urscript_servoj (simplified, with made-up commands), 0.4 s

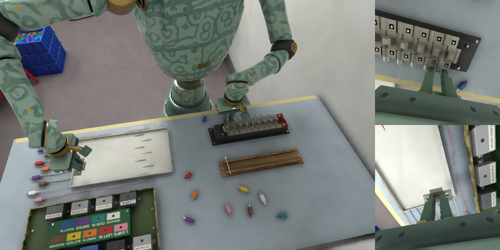R joints 44 93 -77 98 -111 62 101, 294 -564 95, 0 -2 -100, 93 -36 1, 11. L joints 42 16 -74 103 81 -121 -78, 331 24 49, 0 0 -100, -26 -97 -1, 17. Torso joints 384. Base. Camera 699 -335 769, -48 23 -84, 43 90 0
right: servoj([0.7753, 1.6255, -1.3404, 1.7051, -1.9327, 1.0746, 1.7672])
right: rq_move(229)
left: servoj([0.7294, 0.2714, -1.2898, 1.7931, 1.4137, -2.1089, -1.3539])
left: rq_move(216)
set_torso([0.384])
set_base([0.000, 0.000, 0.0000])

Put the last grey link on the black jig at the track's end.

right: servoj([0.7685, 1.5876, -1.2724, 1.9348, -2.1388, 1.2062, 1.2624])
right: rq_move(255)
left: servoj([0.7800, 0.2505, -1.2695, 1.8164, 1.5195, -2.2009, -1.2781])
set_base([0.000, 0.000, 0.0001])
